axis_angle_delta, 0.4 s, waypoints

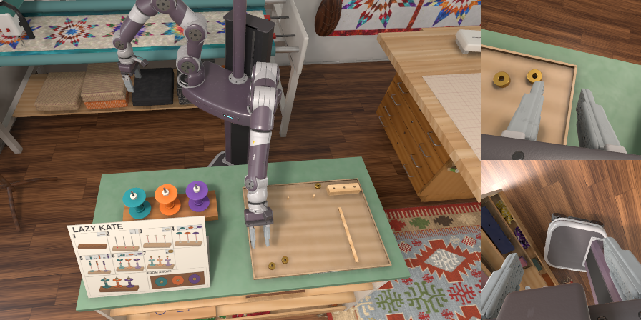R 205 -418 1031, 0 0 -100, -93 -38 0, 94. L 578 461 957, 56 42 -72, 61 -79 1, 38. Base. Camera 993 588 2021, -53 -28 -80, -50 87 2

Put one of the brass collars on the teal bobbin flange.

right position: 0.0 0.0 0.0; rotation: -0.97 0.23 -0.05 0.1
left position: 0.8 5.6 -3.5; rotation: 0.06 -0.07 1.00 4.9; gripper: 3.9
base: 0.0 0.0 0.0
